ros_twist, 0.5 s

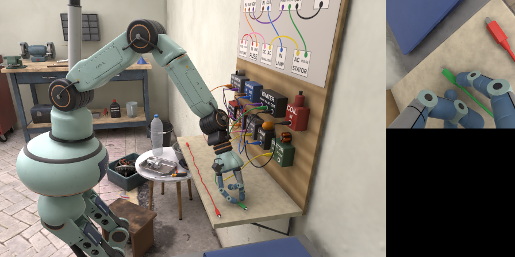R 547 -333 27, 27 -49 -83, -40 73 -56, 26, tips 0 29 102, 15 8 146, -15 8 147. Base. Camera 329 -1035 547, 9 92 -37, 100 -9 1

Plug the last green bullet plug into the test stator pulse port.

twist: {linear: {x: 0.001, y: -0.004, z: -0.027}, angular: {x: 0.00, y: 0.02, z: -0.03}}
gripper: {position: 0.030}
thumb: {thumb_x: 0.000, thumb_y: 0.000, thumb_z: 0.000}
index: {index_x: 0.001, index_y: 0.008, index_z: 0.003}
middle: {middle_x: -0.003, middle_y: 0.010, middle_z: 0.003}
cmd_vel: {linear: {x: 0.000, y: 0.000}, angular: {z: 0.000}}
